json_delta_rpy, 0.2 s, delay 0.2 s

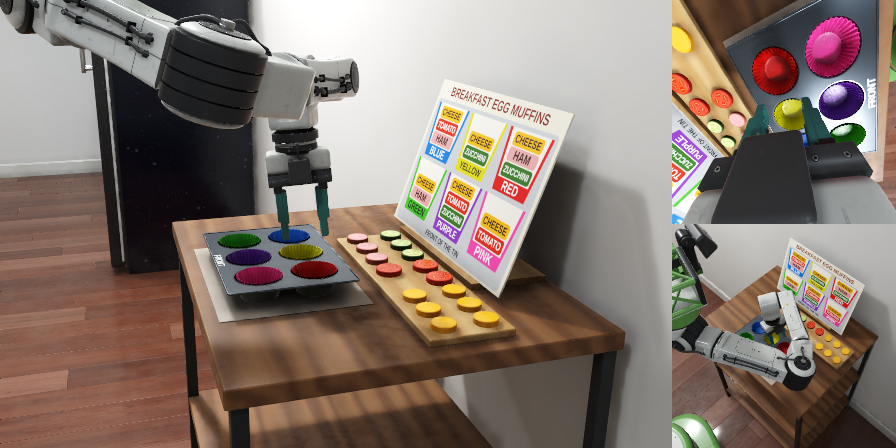R 667 44 86, 9 -7 -99, -99 -9 -8, 49. Base. Camera 699 -1043 442, 1 95 -31, 100 -1 0

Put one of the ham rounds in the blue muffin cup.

{"arm": {"position": {"x": 30.4, "y": 30.4, "z": -2.1}, "rotation": {"roll": 1.1, "pitch": 2.0, "yaw": 3.6}}}
